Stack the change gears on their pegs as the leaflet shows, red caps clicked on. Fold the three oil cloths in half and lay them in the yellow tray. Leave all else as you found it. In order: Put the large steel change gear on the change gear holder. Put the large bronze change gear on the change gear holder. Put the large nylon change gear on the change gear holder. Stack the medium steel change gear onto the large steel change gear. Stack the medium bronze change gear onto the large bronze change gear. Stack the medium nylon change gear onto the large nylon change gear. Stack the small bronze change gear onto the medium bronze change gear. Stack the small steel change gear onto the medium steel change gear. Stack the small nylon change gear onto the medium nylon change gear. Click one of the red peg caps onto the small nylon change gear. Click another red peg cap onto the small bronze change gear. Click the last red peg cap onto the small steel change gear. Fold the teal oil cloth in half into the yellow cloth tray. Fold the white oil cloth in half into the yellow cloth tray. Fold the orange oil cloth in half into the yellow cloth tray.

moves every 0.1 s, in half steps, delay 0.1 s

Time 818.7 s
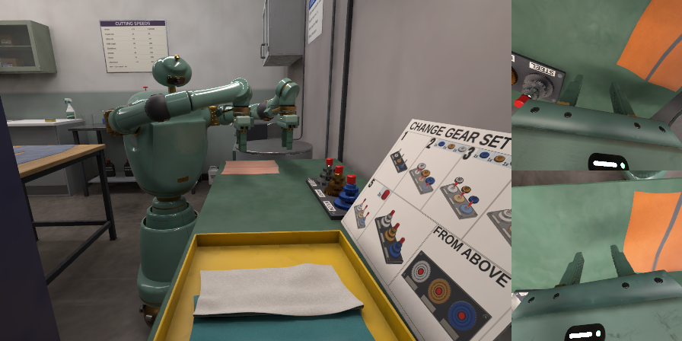C515 R485551516500600500477500597050e418510490 L527552525500600500477500597050e509518592

hold
hold
hold
hold
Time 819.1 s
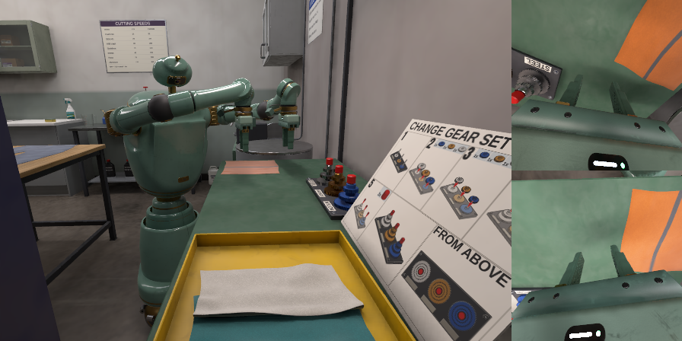C515 R485551516500600500477500597050e418510490 L527552525500600500476500597050e509518593

hold
R487512535500504500500 L486512529500504500500
R476524570500508500500 L475526558500508500500
R472528589500510500500 L470532577500512500500
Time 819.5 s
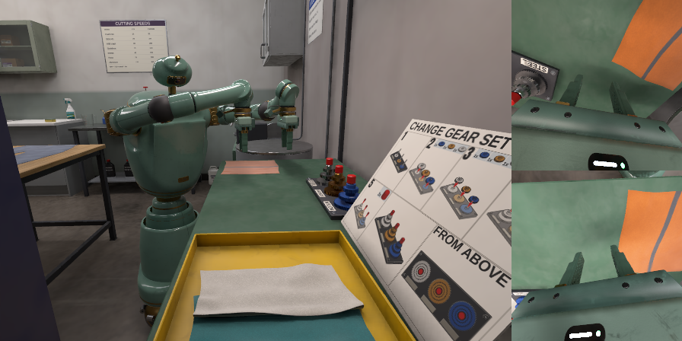C515 R483554523500600500479500598050e419512490 L525555531500600500479500598050e513521600

R471528587500510500497 L470530575500512502497
R471530585500510500500 L468530571500510502500
R471528585502510500500 L470530571502510502500
R471528585502510500500e522536528 L470530575502512502500
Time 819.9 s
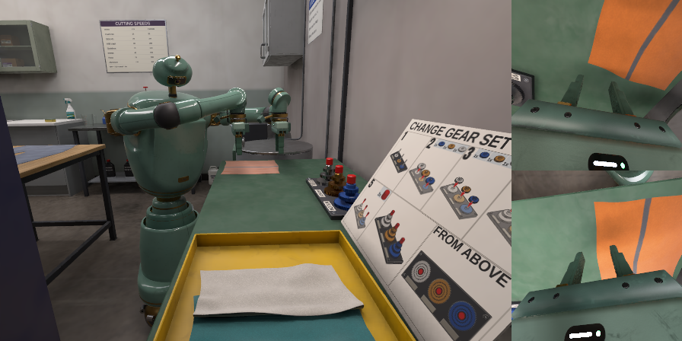C515 R477560541500600500487500599047e423518494 L519561546501600500487500599047e517526617

R471530585500510500500 L470532573500512502500
R471532585500510500500 L472534569500512502500
R473532579500510500500 L475532560502510502500
R477530562502508500500 L482530544502506500500
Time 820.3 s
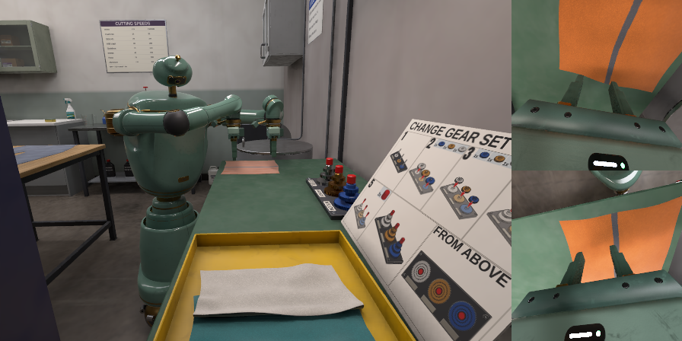C515 R471567559500600499495501600047e427525501 L513568560500600500495500600047e517531631

R485530541 L486528529
R490532529 L490530521
R494532521 L493530517
R495526514 L497522510
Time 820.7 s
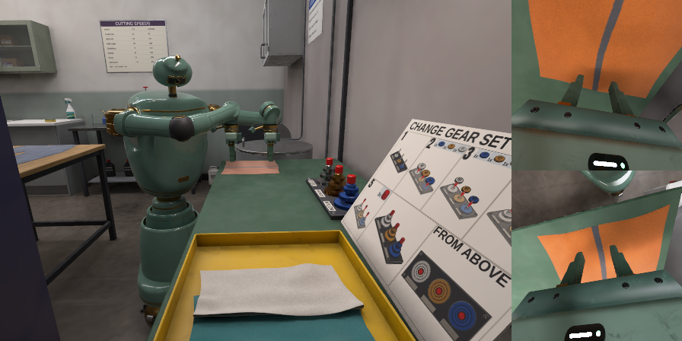C515 R468574566501600500496500600047e429530505 L511575565501600500496500600047e516534637

R497516506 L498512504
hold
hold
hold
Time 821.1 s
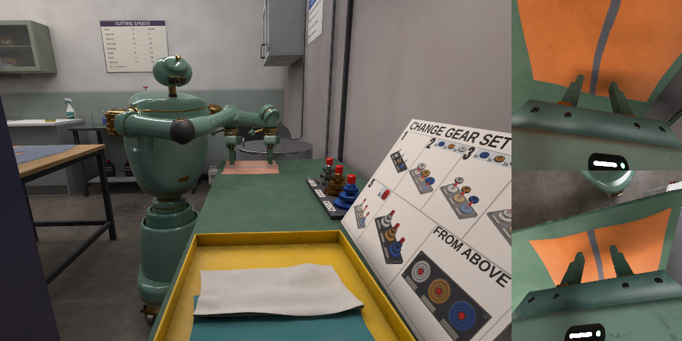C515 R468576567501600500496500600047e429531505 L511577566500600500496500600047e516535637

R500510502 L500510502
R502520502 L500520504e496520504
R502522502 L500520504
R500514500 L498514502
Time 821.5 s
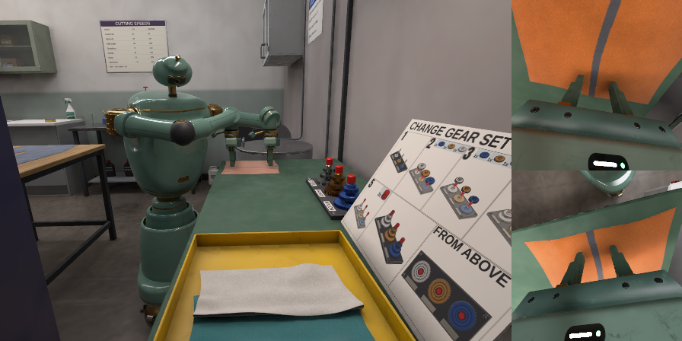C515 R469580567500600500496500600047e429534506 L512580566500600500496500600047e515538638

R498508500 L498510500
R498506500 L498506500
hold
R500502500500500502497 L500504500500500500497
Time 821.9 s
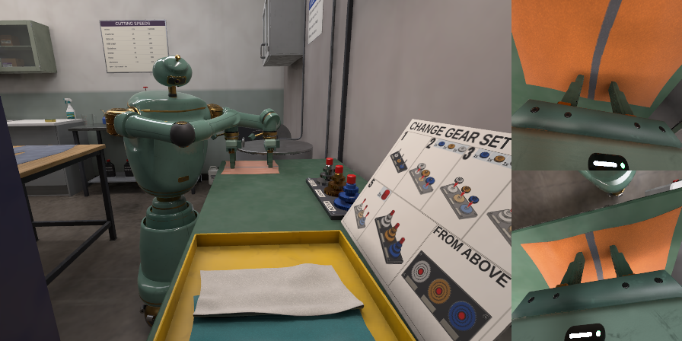C515 R468581567501600500496500600047e429534506 L511581566500600500496500600047e515539638

hold
hold
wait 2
R500502500500500500492 L500502502502500500492
hold
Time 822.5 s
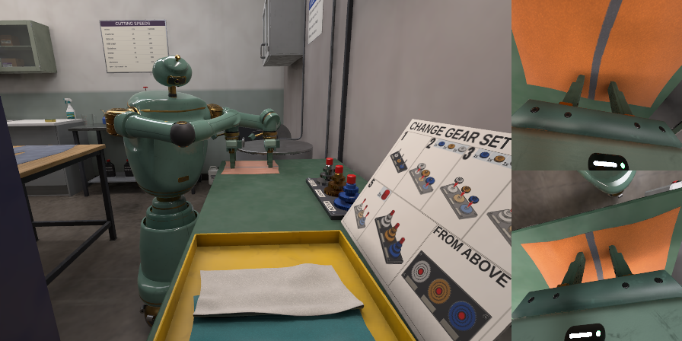C515 R468581567500600500496500600037e429534506 L511581566500600499496501600037e515539638

hold
hold
R500504502500500500496 L498504502500500500496
hold
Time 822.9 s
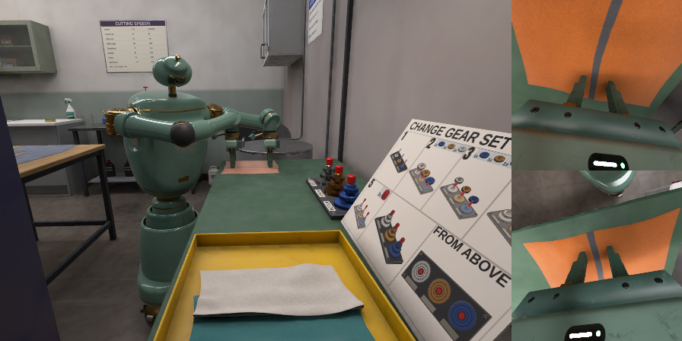C515 R468581567500600500497500600034e429534506 L511581566501600500496501600034e515539638

hold
hold
R500504500500500498493 L500504502502500502494
hold
R500504500500500500500
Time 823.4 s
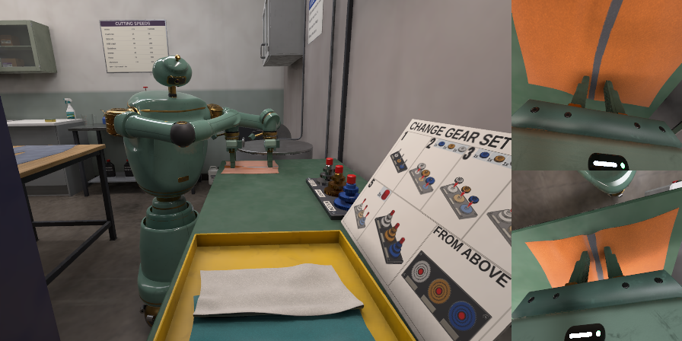C515 R468581567501600500497500600028e429534506 L511581566500600500496500600028e515539638

hold
R500504500500500500495 L500504502500500500495
hold
hold
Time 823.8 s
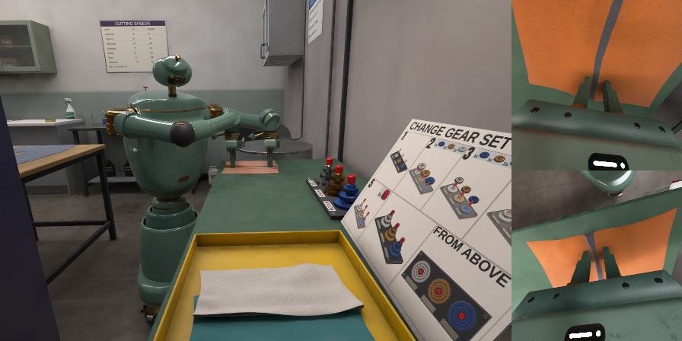C515 R469581567500600500497500600023e429534506 L511581566500600499496501600024e515539638

hold
R500504500500500500494 L500504502502500500494
hold
hold
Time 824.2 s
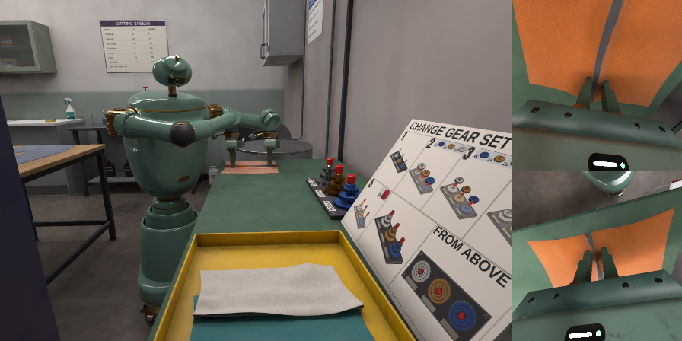C515 R469581567500600500497500600018e429534506 L511581566500600500497500600018e515539638

hold
R498504500500500500494 L498504502500500500494
hold
hold
hold
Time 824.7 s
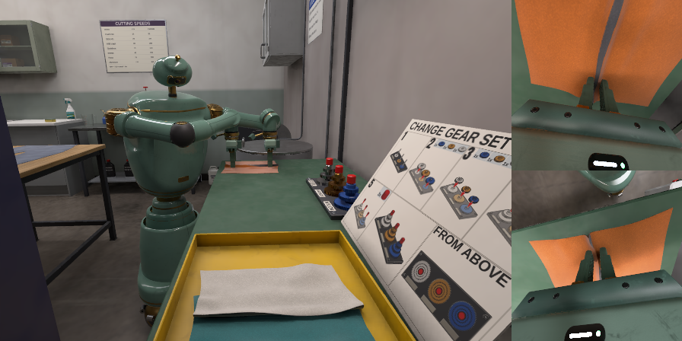C515 R469581567501600500497500600013e429534506 L511581566500600499497501600013e515539638

R500504502500498502496 L500504502502498500496
hold
R498504502500500500500
Re500510502
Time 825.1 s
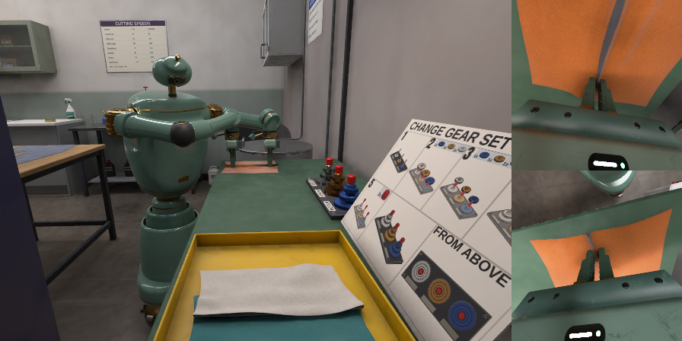C515 R469581567500600500496500600009e429534506 L511581566500600500496500600008e515539638

R500504502500500500496 L500504502500500500497
hold
R498504502500500500503 L500504502500500500505
hold
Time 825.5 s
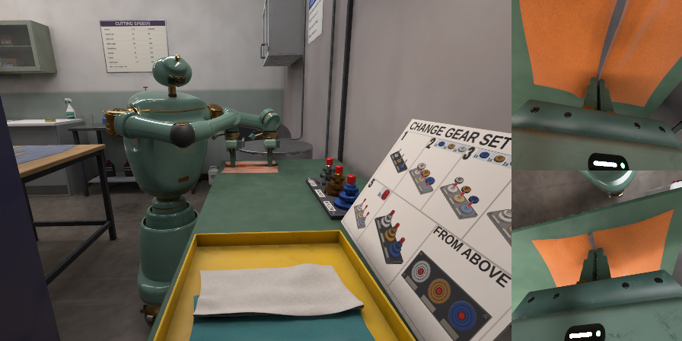C515 R469581567500600500496500600004e429535506 L511581566500600500496501600004e515539638

R498504502500500500495 L500504502500500500495
hold
hold
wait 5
R498498502 L500498502
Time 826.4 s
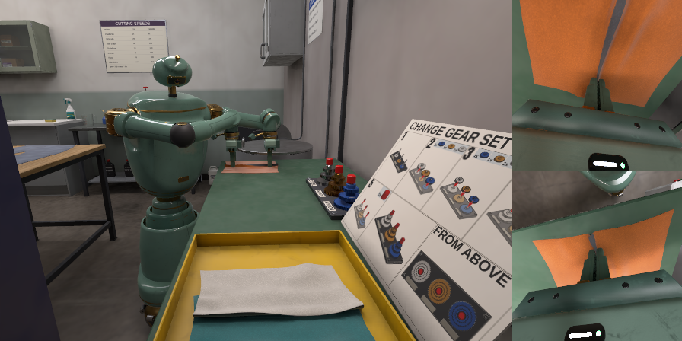C515 R469581566501600500496500600002e429535506 L511581566500600499496501600002e515539638

R498490502 L500490500
R500482502 L498482500
R500478500 L498478500
R500474498 L500474500
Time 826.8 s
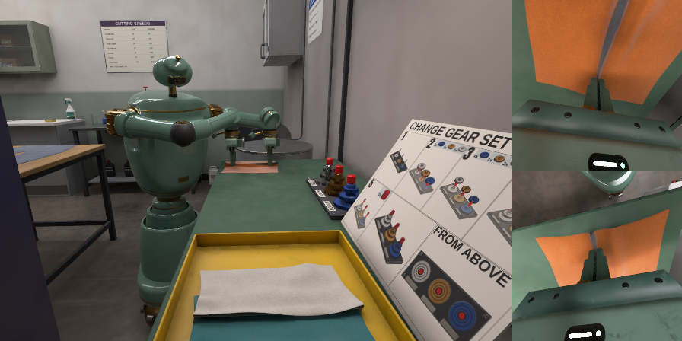C515 R469578567500600500496500600002e429533506 L511578566500600499496501600002e515537638

R500470498 L500470498
R500466498 L500466496
R498468498 L500468498
R498480500 L498480500
